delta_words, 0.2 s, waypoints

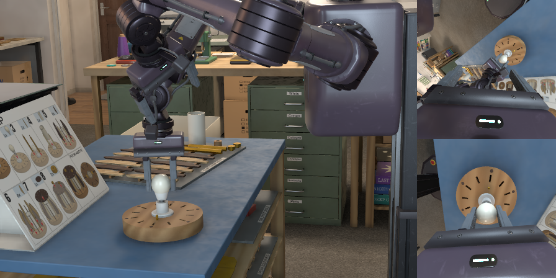R -124 472 1502, 0 100 0, -100 0 0, 43. L -82 251 1380, 23 78 58, -75 52 -41, 110. Base. Camera 574, -1 24 97, 100 4 0

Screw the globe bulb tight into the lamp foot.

R down 1 away 1 cw 29 close 6 L right 1 tipaway 0 B500500500
